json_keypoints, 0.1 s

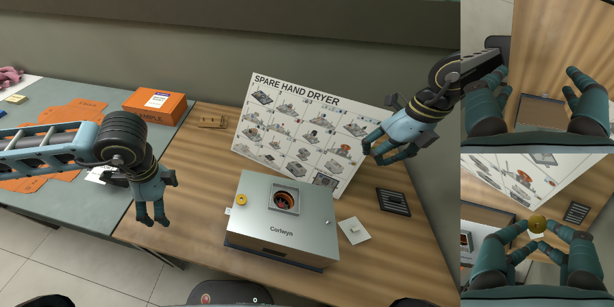R 417 -374 1031, 0 -1 -100, 4 -100 1, 22, tips 19 -19 131, 19 20 131, -19 6 126, -19 -6 126. L 322 168 967, 0 0 -100, 100 0 0, 87, tips 19 52 132, 19 -52 131, -19 -51 131, -19 52 131. Base. Camera 129 0 1393, 63 1 -77, 1 -100 0
{"right": {"points": [417.7, -373.1, 1151.3, 416.5, -352.8, 1031.2, 418.1, -394.7, 1031.4], "thumb": [18.8, -18.7, 130.7], "index": [18.6, 19.6, 131.0], "middle": [-18.6, 6.4, 126.4], "ring": [-18.6, -5.8, 126.3]}, "left": {"points": [322.4, 167.8, 1087.3, 375.4, 168.5, 967.0, 268.3, 168.4, 967.5], "thumb": [18.5, 51.7, 131.5], "index": [18.6, -51.5, 131.3], "middle": [-18.6, -51.4, 131.4], "ring": [-18.6, 52.0, 131.3]}, "base": [0.0, 0.0, 0.000]}

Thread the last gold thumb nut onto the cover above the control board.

{"right": {"points": [402.5, -331.6, 1141.6, 395.2, -319.7, 1021.6, 409.0, -342.9, 1021.5], "thumb": [18.8, -5.7, 126.4], "index": [18.6, -2.3, 122.0], "middle": [-18.6, 1.1, 123.9], "ring": [-18.6, -0.7, 123.2]}, "left": {"points": [322.4, 168.1, 1087.1, 375.3, 168.6, 966.9, 268.5, 168.5, 967.4], "index": [18.6, -51.2, 131.3], "middle": [-18.6, -51.1, 131.4]}, "base": [0.1, -0.1, 0.000]}
